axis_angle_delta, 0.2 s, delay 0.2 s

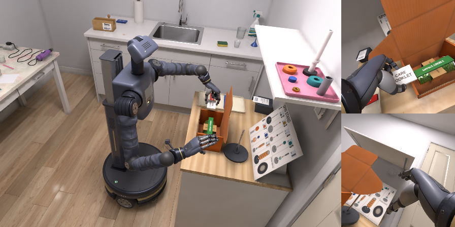R 533 -291 233, 80 49 -34, 29 18 94, 96, tips 15 -12 123, 21 106 124, 4 106 125, -13 107 122, -28 104 102. L 504 145 174, 3 -31 -95, -100 -6 -2, 33, tips 15 -13 125, 15 -78 125, 7 -45 66, -10 -41 59, -22 -41 53. Base. Camera 509 -1111 1079, -17 75 -64, 96 26 6

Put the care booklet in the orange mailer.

right position: -0.1 0.1 0.1; rotation: 0.05 -0.70 0.71 0.1
left position: 0.9 -8.2 -0.8; rotation: 0.04 -0.02 1.00 1.2; gripper: 1.8; thumb: 0.0 -0.7 -0.1; index: 0.1 0.6 -0.1; middle: 0.0 0.0 0.0; ring: 0.0 0.0 0.0; little: 0.1 0.1 0.1
base: 0.0 0.0 0.0
